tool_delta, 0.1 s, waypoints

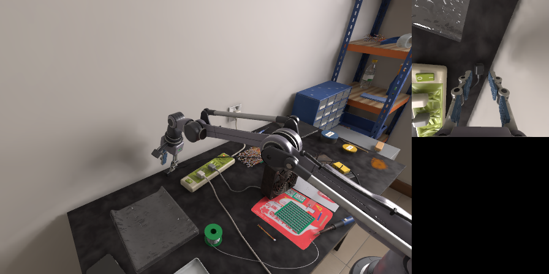R -157 588 710, -23 96 16, -79 -29 55, 36. Camera 658, 0 54 84, 100 0 0

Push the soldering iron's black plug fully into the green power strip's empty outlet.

R497497518500499499500
